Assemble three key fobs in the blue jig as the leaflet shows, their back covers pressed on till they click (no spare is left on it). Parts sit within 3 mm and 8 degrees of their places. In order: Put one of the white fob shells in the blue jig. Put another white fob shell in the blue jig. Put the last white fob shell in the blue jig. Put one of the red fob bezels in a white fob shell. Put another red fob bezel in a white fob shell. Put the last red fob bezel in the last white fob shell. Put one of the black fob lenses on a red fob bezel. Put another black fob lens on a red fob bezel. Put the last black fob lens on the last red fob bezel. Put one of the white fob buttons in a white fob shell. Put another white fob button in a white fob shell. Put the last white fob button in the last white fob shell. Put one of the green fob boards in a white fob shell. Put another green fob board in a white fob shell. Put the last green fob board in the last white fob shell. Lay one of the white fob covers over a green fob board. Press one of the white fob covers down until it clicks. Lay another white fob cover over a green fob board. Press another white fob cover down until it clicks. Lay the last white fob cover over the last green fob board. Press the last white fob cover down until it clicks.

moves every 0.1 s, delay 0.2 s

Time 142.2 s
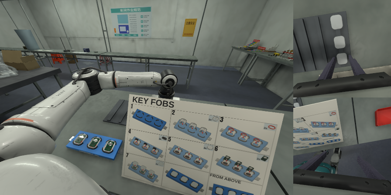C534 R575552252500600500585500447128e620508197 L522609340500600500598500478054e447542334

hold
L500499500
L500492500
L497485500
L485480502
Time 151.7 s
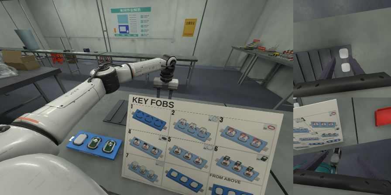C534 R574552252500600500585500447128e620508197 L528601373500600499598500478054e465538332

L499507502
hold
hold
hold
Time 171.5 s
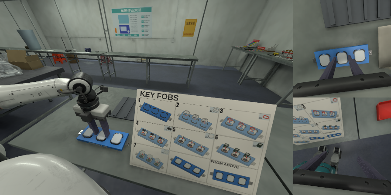C534 R575552252500600500585500447128e620508197 L448605323500600500598500478048e379541293

hold
hold
L500502500
L500505500
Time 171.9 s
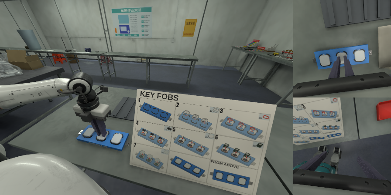C534 R575552252500600500585500447128e620508197 L448605323500600500598500478015e379541293

L500506500
L500509500
L500511500
L499513500
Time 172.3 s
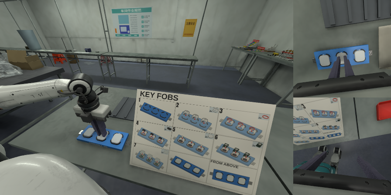C534 R574552252500600500585500447128e620508197 L448606323500600500598500478015e379542293

hold
hold
hold
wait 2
L500508500
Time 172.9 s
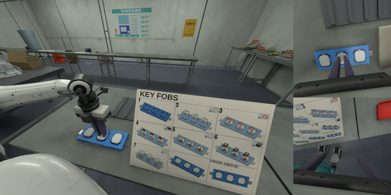C534 R574552252500600500585500447128e620509197 L448606323500600500598500478015e379541293

L500504500
L500500500
L500497500
L500491500
L500486500500500500540
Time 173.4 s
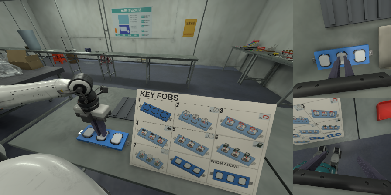C534 R575552252500600500585500447128e620508197 L448606323500600500598500478015e379541293

L500478501500500500540
L500469504500500500540
L500463507500500500540
L500462509500500500540
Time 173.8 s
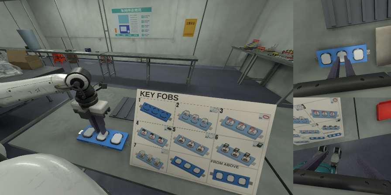C534 R575552252500600500585500447128e620508197 L448599323500600500598500478029e380541293

L500467509500500500540
L500474508500500500540
L500482506500500500540
L500489504500500501535
